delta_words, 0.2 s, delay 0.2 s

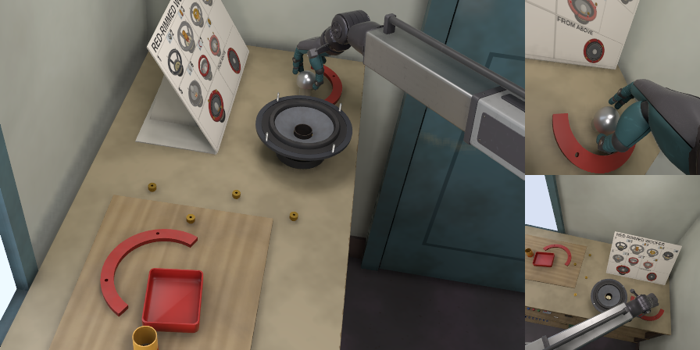R 178 1003 1396, 0 100 0, -53 0 85, 60, tips 15 10 122, 24 85 123, 7 85 123, -9 32 78, -19 32 70. Base. Camera 1059, 5 70 72, 100 -7 0

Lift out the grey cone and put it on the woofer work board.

R up 48 open 1t500500500i500500500m500499500r500499499l500500500 B500500500
